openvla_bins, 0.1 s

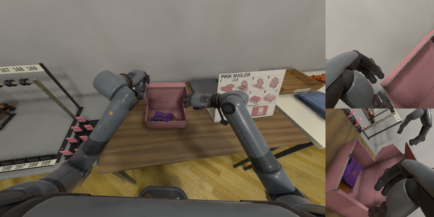R 155 -10 597, -13 20 97, -95 -31 -6, 31, tips 17 23 123, 26 71 124, 6 71 125, -15 71 121. L -94 -107 538, 11 29 95, -29 92 -25, 50, tips 17 -14 124, 27 -80 125, 6 -81 125, -16 -81 121. Base. Head 2 49. Camera 1381, 0 -65 -76

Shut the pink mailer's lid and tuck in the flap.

130 125 123 118 126 138 93 128 127 128 128 129 128 128 129 128 128 129 128 124 121 138 125 134 135 127 128 128 128 128 128 128 128 128 128 128 129 128 128 128 128 128 128
